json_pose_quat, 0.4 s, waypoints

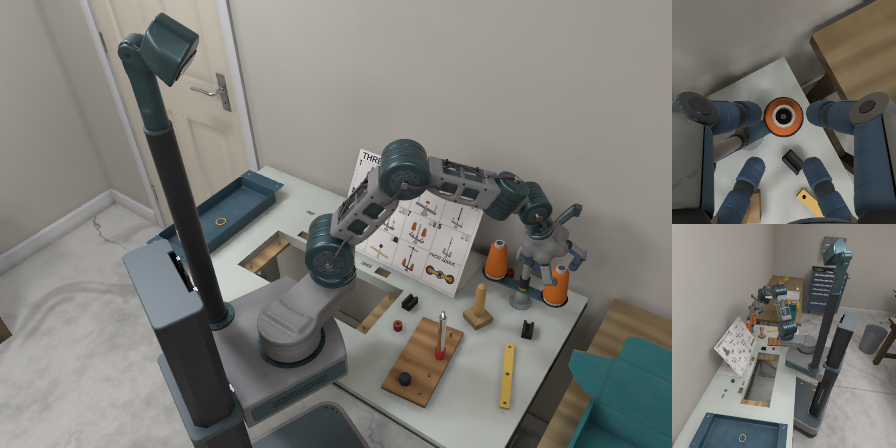R 691 -182 198, 43 -5 -90, -71 -64 -30, 61, tips 0 -40 157, 40 0 157, 0 40 157, -40 0 157. Base. Camera -211 -801 1206, 35 68 -65, 86 -51 -7
{"arm": {"position": [0.691, -0.182, 0.198], "rotation": [0.071, -0.880, 0.420, -0.210], "gripper": 0.061, "thumb": [0.000, -0.040, 0.157], "index": [0.040, 0.000, 0.157], "middle": [0.000, 0.040, 0.157], "ring": [-0.040, 0.000, 0.157]}, "base": [0.000, 0.000, 0.000]}

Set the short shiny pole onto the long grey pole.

{"arm": {"position": [0.625, -0.207, 0.232], "rotation": [0.053, -0.892, 0.380, -0.241], "ring": [-0.041, 0.000, 0.157]}}
